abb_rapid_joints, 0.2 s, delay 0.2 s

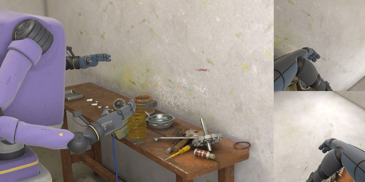R joints -40 14 36 110 -14 46 135, 283 -438 895, 71 69 16, 66 -72 22, 83, tips 17 -11 104, 26 92 107, 7 92 107. L joints 13 20 -3 104 94 -43 23, 522 163 938, 7 -100 2, -100 -7 -3, 83, tips 17 11 104, 26 -92 107, 7 -92 107. Torso joints 294. Camera -434 -1761 1369, 50 83 -27, 85 -53 -6
T_ROB_R: MoveAbsJ [-40.4,14.0,35.8,109.8,-14.1,45.9,135.3], vmax, fine, tool0;
T_ROB_R: g_MoveTo 82.6;
T_ROB_R: Set_thumb [16.7,-10.8,104.2];
T_ROB_R: Set_index [26.3,91.7,106.6];
T_ROB_R: Set_middle [7.2,91.7,106.6];
T_ROB_L: MoveAbsJ [13.3,20.2,-3.2,104.3,94.5,-43.1,23.5], vmax, fine, tool0;
T_ROB_L: g_MoveTo 82.6;
T_ROB_L: Set_thumb [16.7,10.8,104.2];
T_ROB_L: Set_index [26.3,-91.7,106.6];
T_ROB_L: Set_middle [7.2,-91.7,106.6];
Set_torso [294.2];

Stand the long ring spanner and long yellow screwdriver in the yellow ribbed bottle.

T_ROB_R: MoveAbsJ [-39.3,15.4,34.8,109.9,-16.2,44.9,133.4], vmax, fine, tool0;
T_ROB_R: g_MoveTo 64.4;
T_ROB_R: Set_thumb [16.7,0.2,105.2];
T_ROB_R: Set_index [26.3,79.7,106.6];
T_ROB_R: Set_middle [7.2,79.7,106.6];
T_ROB_L: MoveAbsJ [13.3,20.2,-3.2,104.2,94.5,-43.1,23.5], vmax, fine, tool0;
